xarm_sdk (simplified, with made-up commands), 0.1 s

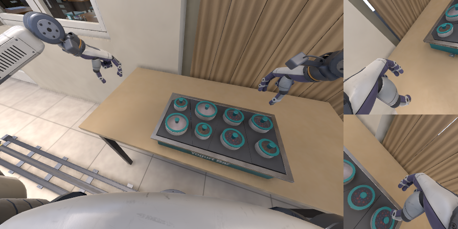R 480 -340 238, 0 0 -100, 100 1 0, 60, tips 15 9 125, 24 84 125, 6 84 126, -10 40 66, -22 39 59. L 559 301 238, 0 0 -100, -77 64 0, 60, tips 15 -9 124, 24 -84 126, 6 -85 125, -10 -40 66, -21 -39 59. Base. Camera 126 5 531, 62 4 -78, 6 -100 0
right.set_servo_cartesian([479.9, -340.1, 237.9, -179.9, 0.0, 90.5])
right.set_gripper_position(528)
right.move_thumb(14.8, 9.4, 124.5)
right.move_index(23.6, 84.3, 125.5)
right.move_middle(6.4, 83.8, 125.8)
right.move_ring(-10.0, 40.5, 66.0)
right.move_little(-21.6, 39.0, 59.2)
left.set_servo_cartesian([559.4, 300.8, 238.0, -179.9, 0.0, -129.6])
left.set_gripper_position(534)
left.move_thumb(14.7, -9.3, 124.1)
left.move_index(23.6, -84.4, 125.6)
left.move_middle(6.1, -84.7, 125.0)
left.move_ring(-9.8, -39.9, 65.8)
left.move_little(-21.5, -38.9, 59.5)
base.move(0.0, 0.0, 0.0)

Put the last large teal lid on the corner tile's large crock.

finish()
